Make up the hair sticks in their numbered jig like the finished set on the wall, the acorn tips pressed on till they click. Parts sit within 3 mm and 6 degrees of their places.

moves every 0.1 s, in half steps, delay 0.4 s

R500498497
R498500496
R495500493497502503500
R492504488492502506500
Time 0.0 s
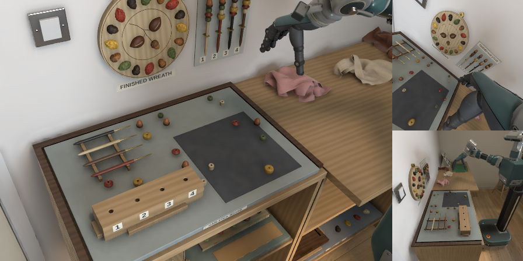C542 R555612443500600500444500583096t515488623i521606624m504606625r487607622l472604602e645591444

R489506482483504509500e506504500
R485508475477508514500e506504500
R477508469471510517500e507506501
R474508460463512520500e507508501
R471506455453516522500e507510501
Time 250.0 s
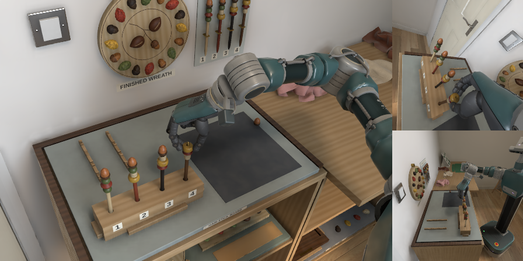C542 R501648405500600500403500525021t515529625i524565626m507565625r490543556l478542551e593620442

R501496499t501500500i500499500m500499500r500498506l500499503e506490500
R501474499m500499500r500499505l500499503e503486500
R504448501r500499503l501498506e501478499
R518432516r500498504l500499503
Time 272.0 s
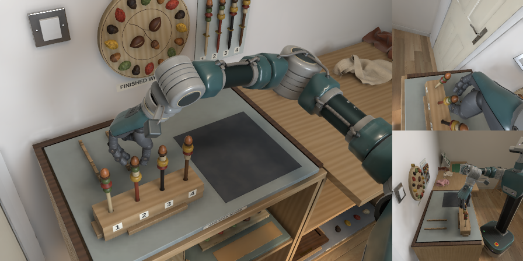C542 R472640388506600498403506525025t515526624i524567625m507567625r490541566l478539559e560612429

R450512463503526506500
R462526471503518506500
R478524483502510504500
R491512492
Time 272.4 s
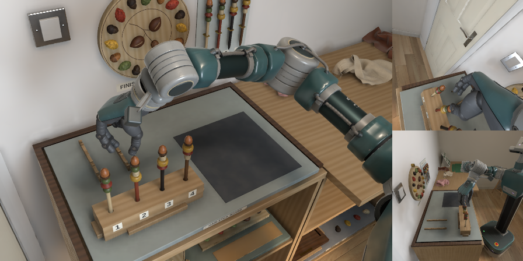C542 R465631383503600499409503541026t515526624i524567625m507567625r490541566l479539560e552605421

R498502496
hold
hold
R500514497
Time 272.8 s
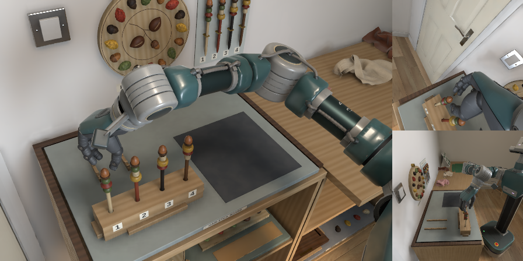C542 R459636379500600500413500549026t515526624i524567625m507567625r490541566l479539560e547606416

R500530497
R500536497
R501528496t500502500i500498500m500497500
R503518497t500504500i500496500m500495500
R503510497m500494499
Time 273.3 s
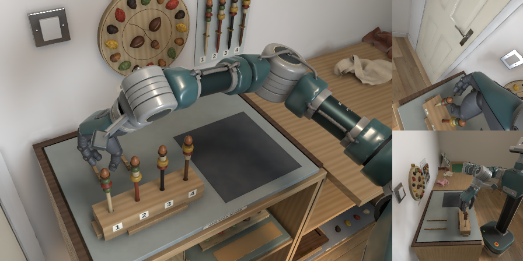C542 R459637379500600500413500549026t515526624i524567625m507567625r490541566l479539560e546607417

Rt500504500i500496500m500494499
Rt500503500i500496500m500495500
R500500497t500503500i500496500m500496500
Rt500503500i500496500m500496500
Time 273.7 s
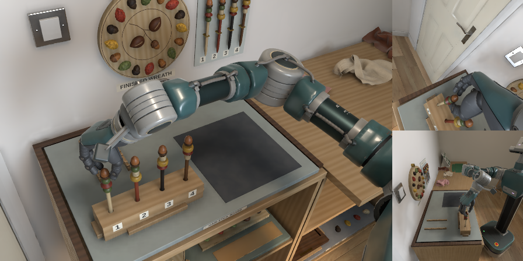C542 R459643379500600500413500549021t515528624i524564625m507564626r490541566l479539560e546610418

Rt500499500i500495500m500501500
Rt500501500i500499500m500499500
Rt501506498i499499499m499497499r500500499l500500499
Rt501510497i499499498m499496498r500500497l500500497
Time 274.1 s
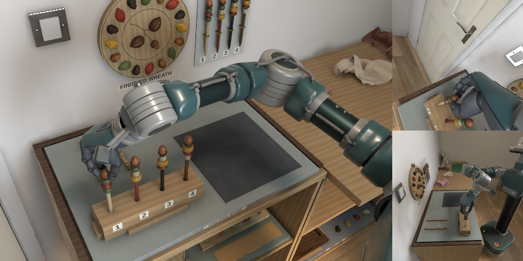C542 R459643379500600500413500549013t515531624i524560625m507558625r490541566l479539560e546610417

Rt501508498i499498499m500497499
Ri499496499r500500497
Rm500497499r500500497l501501498
Rl501501498
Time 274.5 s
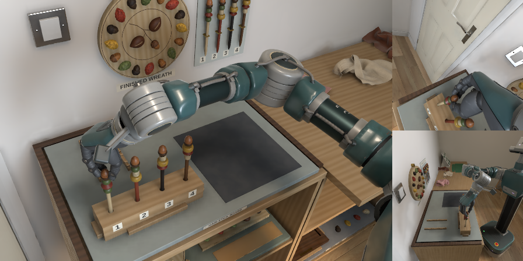C542 R459643379500600500413500549012t515532624i524560625m506557625r490541565l479539559e546610417

Rr500500497l501501498
R501496496t500506499i500497499r500501497l500500498
R501492499t500505499m500498499l500500498
R500494503495500493500t500504499i500498499l500501498
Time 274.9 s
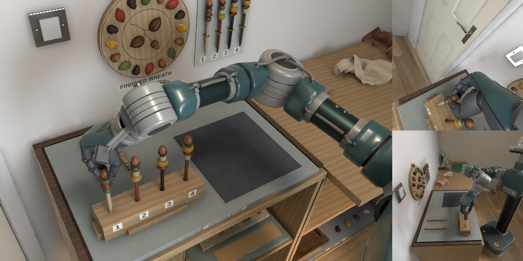C542 R459643379500600500413500549011t515532624i523559625m506557625r490540561l479540556e546610417

R499498507492500488500
R497502503l501500500
R499504499498500496500t500504499r500500501
R501504496m500499499l500499501
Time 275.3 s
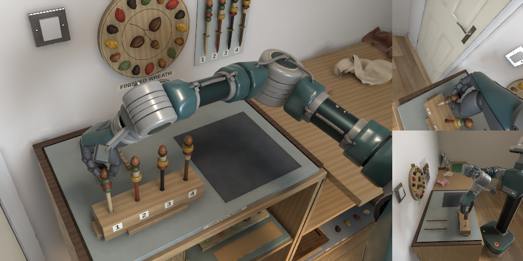C542 R459642379501600499413502549012t515532624i524559625m506557625r490541558l478541553e546609417

hold
Rl500500501
R501500499
Rr500500501
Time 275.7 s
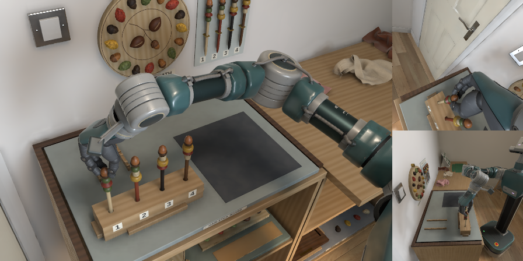C542 R459643380506600496413507549012t515531624i524559625m506557625r490541559l479541553e545610417

hold
Rt500503499i500499500m500499500
Rt500501500
Rt500499500i500501500m500501500r500500499
Rt500499500i500501500m500502500
Rt500498500i500502500m500503500
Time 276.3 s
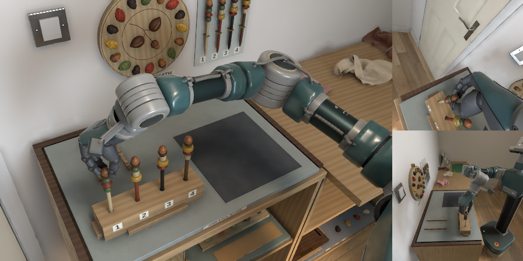C542 R459643380506600496413507549014t515530624i524560625m506558625r490541560l478541554e546610417

Rt500497500i500503500m500503500
Rt500496500i500504500m500504500
Rt500498500m500505500r500500502l500500501
Ri500503500m500505500r500500503l500500502
Rr500500504l500500503
Rl500500502
Rr500500502l500500502
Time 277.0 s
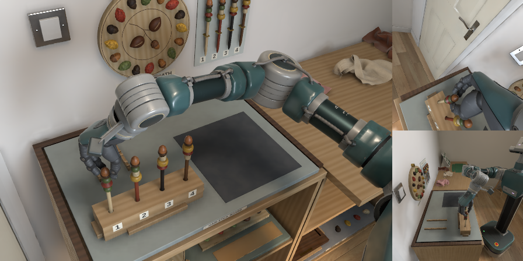C542 R459643380506600496413507549022t514527624i524564625m506563625r490541560l478541554e546610417

Rr500500502
hold
hold
R500474497t501499500i500501500m500501500r500499501l501499501
R506450500e504472496
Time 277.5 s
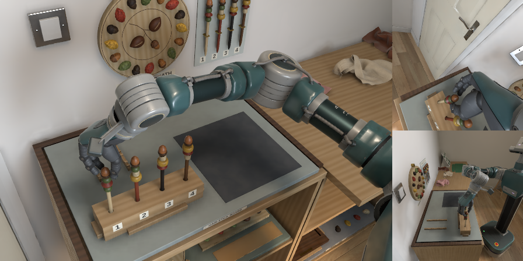C542 R459643380506600496413507549024t514527624i524566625m506566625r490541565l478540558e546610417

R532440513501500501500e525468514
R564452531503500503500l500499501e550480540
R584470547503500506500e571496559
R592486551503500508500e581504563
R586502545503500506500
